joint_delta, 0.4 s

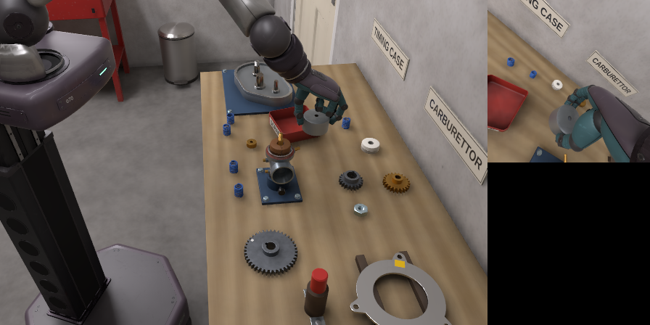R joints -47 58 -45 94 -78 -34 95, 615 192 134, 0 0 -100, 90 44 0, 54, tips 15 11 124, 24 79 125, 7 81 125, -10 41 57, -21 41 52. Torso joints 845. Base. Camera 714 -616 687, -24 72 -65, 95 31 -2

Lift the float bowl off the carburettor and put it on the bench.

R516621545419622531442485t500513499i499494499m500494499r500502499l500501499
